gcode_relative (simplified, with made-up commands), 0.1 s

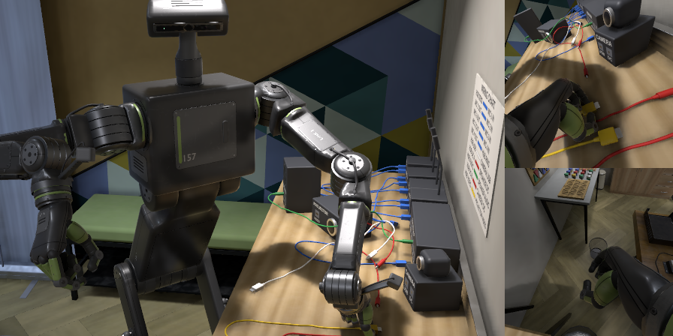R 424 -393 289, 28 47 -84, 60 -77 -22, 8, tips 18 31 106, 18 64 108, 6 44 74, -10 40 66, -21 39 60. L 491 191 -3, 18 26 -95, 79 -61 -2, 7, tips 18 -30 107, 18 -61 109, 6 -43 69, -10 -41 62, -21 -40 56. Base. Camera 1278 -610 794, -80 50 -35, 53 85 0

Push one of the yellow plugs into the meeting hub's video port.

T1 G91 G1 X0.0 Y0.0 Z0.0 A0.0 B0.0 C0.0 S7.8
T2 G91 G1 X0.0 Y0.0 Z0.0 A0.0 B0.0 C0.0 S0.0
T2 M100 (middle) 0.0 -0.1 -1.8
T2 M100 (ring) 0.1 0.1 -2.5
